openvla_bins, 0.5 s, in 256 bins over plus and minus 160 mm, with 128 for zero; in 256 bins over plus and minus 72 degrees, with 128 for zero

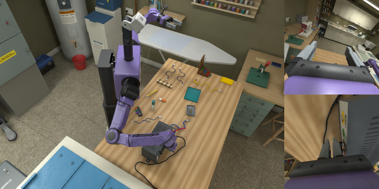R 171 350 1279, 13 52 84, -85 -38 36, 13. L 255 -503 1453, 82 49 -30, -54 48 -69, 94. Base. Camera 1267, 0 -67 -74

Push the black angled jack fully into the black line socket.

154 110 82 103 127 108 166 186 171 172 139 122 130 163 128 128 128
